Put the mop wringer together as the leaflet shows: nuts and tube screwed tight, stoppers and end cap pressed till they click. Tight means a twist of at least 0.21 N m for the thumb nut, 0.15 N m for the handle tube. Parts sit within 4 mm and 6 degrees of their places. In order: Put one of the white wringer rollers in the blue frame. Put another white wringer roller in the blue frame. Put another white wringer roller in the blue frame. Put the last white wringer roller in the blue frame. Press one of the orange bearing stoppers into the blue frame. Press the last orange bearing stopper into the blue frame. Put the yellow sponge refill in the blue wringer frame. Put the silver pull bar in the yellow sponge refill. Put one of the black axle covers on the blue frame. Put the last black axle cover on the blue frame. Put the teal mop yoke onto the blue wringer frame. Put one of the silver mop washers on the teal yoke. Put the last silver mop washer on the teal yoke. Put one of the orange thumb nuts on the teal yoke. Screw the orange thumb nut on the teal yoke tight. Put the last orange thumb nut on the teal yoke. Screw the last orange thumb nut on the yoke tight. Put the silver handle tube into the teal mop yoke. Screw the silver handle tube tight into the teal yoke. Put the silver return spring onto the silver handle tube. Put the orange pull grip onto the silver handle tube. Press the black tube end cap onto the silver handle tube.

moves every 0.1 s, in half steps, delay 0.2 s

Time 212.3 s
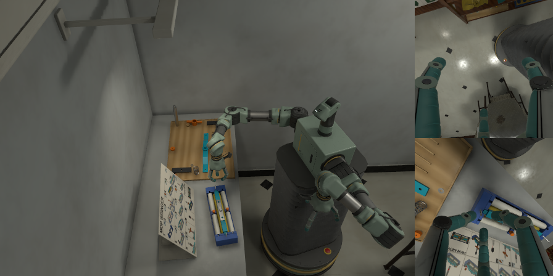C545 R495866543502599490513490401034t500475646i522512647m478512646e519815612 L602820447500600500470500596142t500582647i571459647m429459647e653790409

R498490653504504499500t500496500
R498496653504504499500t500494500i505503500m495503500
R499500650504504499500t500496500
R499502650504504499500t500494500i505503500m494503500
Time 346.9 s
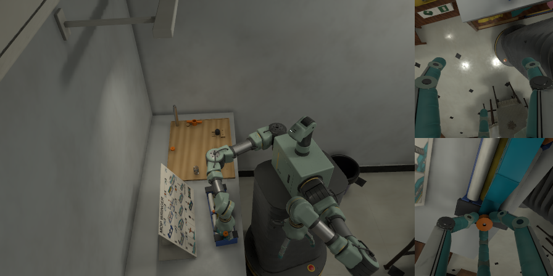C545 R502881462500600500599500488023t500481646i517509646m483510645e493818532 L570820418500600500469500595142t500582647i571459647m429459647e621791381

R504498502499650498500e507544496
R504498502502650499500
R503498501501650497500
R503498501500650500500
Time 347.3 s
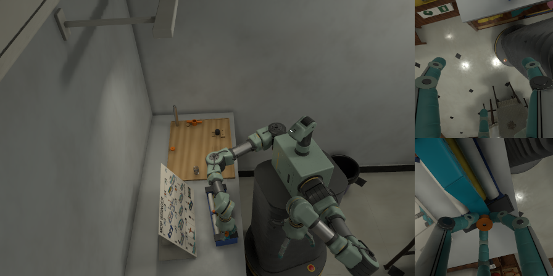C545 R502881462500600499555499416023t500481646i517510646m483510645e494825532 L569820418500600500469500595142t500582647i571459647m429459647e621791381

R503498501500624500500
R503498501500576500500
R500498500500534500500
hold
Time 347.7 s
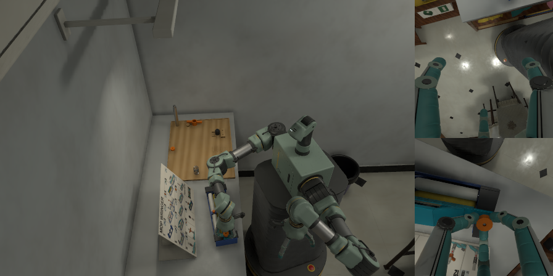C545 R502881462500600500478500403023t500481646i517510646m482510645e495831532 L570820418500600500469500595142t500582647i571459647m429459647e621791381

hold
hold
R501496502498492501500t500509496i489494495m510496496
R501496502498478501500t500503499i496498499m504499499
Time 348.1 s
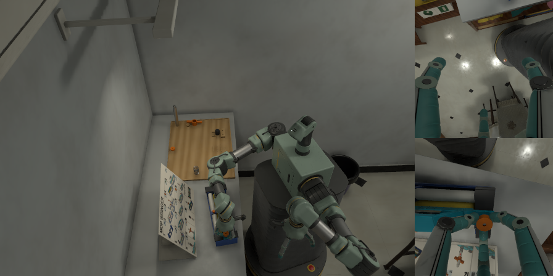C545 R502881462500600500469500405023t500481646i517510646m483510645e495832531 L570820418500600500469500595142t500582647i571459647m429459647e621791381

R500496500498444501500t500499500i501500500m499500500
R500496500498410501500t500498500i502501500m499501500
R501496502500380500500t500497500i503502500m498502500
R501496502500364500500t500496500i504502500m497503500
